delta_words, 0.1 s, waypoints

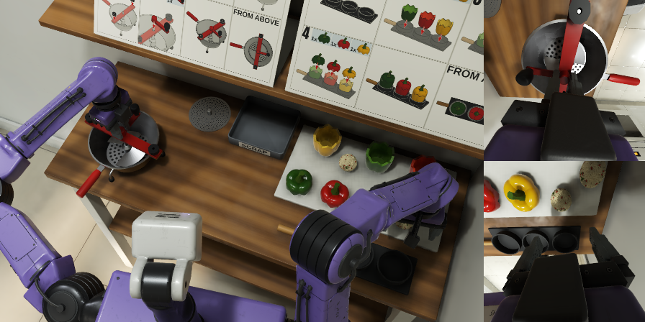R 329 1159 478, 0 100 0, 97 0 -22, 94. L -355 1140 751, 0 100 0, -50 0 -86, 20. Base. Camera 1268, -4 87 50, 100 4 0

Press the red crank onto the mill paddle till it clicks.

R right 0 L down 3 near 1 tipaway 0 open 16 B500500500
